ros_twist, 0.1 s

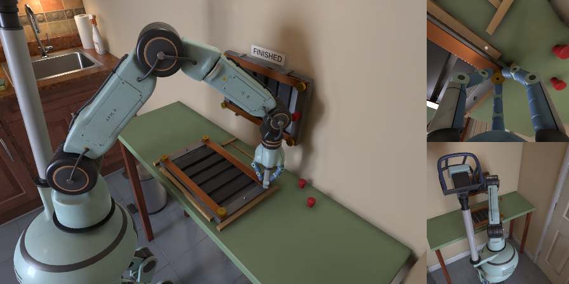R 453 -246 45, 0 0 -100, 13 -99 0, 20, tips 0 -18 146, 16 7 146, -16 9 146. Base. Camera -75 -644 677, 49 64 -59, 78 -62 -2

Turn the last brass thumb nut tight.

twist: {linear: {x: 0.000, y: 0.000, z: 0.000}, angular: {x: 0.00, y: 0.00, z: -1.09}}
gripper: {position: 0.006}
thumb: {thumb_x: 0.000, thumb_y: 0.000, thumb_z: 0.000}
index: {index_x: 0.000, index_y: 0.000, index_z: 0.000}
middle: {middle_x: 0.000, middle_y: 0.000, middle_z: 0.000}
cmd_vel: {linear: {x: 0.000, y: 0.000}, angular: {z: 0.00}}
